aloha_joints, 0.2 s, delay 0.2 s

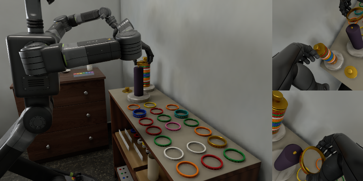R joints 99 9 -81 87 -120 88 -110, 531 63 247, 0 0 -100, 99 10 0, 65, tips 15 7 124, 21 87 125, 4 85 125, -12 80 121, -27 82 109. L joints 145 65 -124 97 113 -65 -4, 485 332 332, 0 0 -100, -86 51 0, 67, tips 15 -6 124, 21 -88 125, 4 -88 125, -13 -88 121, -27 -90 108. Torso joints 270. Base. Camera 119 -982 475, 32 89 -34, 94 -34 -1
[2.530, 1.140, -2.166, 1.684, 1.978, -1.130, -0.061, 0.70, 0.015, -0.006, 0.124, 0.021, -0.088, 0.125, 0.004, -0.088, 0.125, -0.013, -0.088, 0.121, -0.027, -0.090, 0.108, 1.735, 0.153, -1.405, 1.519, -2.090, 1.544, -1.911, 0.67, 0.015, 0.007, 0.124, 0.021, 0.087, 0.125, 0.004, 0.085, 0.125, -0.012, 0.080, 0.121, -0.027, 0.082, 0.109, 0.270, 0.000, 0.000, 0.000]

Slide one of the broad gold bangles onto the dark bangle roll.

[2.531, 1.137, -2.166, 1.686, 1.978, -1.129, -0.058, 0.70, 0.015, -0.006, 0.124, 0.022, -0.088, 0.125, 0.004, -0.088, 0.125, -0.013, -0.088, 0.121, -0.027, -0.090, 0.108, 1.747, 0.025, -1.417, 1.404, -2.095, 1.519, -1.922, 0.51, 0.016, 0.026, 0.123, 0.021, 0.075, 0.125, 0.004, 0.080, 0.125, -0.012, 0.080, 0.121, -0.027, 0.082, 0.109, 0.270, 0.000, 0.000, 0.000]
